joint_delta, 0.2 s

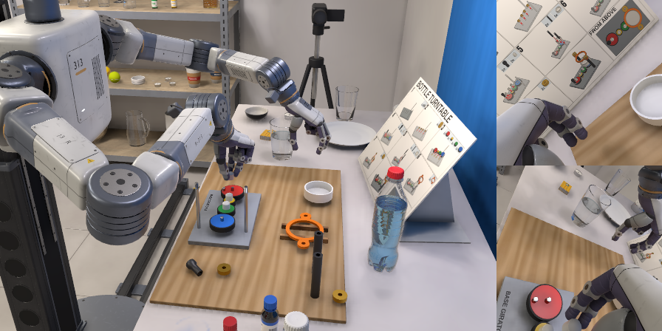R joints 70 34 -79 117 66 -62 16, 443 15 129, -1 0 -100, 39 92 0, 10, tips 15 33 124, 24 59 126, 6 58 125, -10 43 56, -22 42 51. L joints 61 50 -66 99 48 -66 43, 620 238 102, 0 0 -100, -99 10 0, 50, tips 15 -14 124, 24 -80 125, 7 -80 126, -10 -40 66, -21 -39 60. Torso joints 646. Camera 632 -1004 689, -13 88 -46, 99 14 0

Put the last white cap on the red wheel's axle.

R488432481473435495556490t501510497i499495499m500495498r500500500l501499501 L501500500501501498500501t500500500i500499500m500499500r500500500l500500500 T499
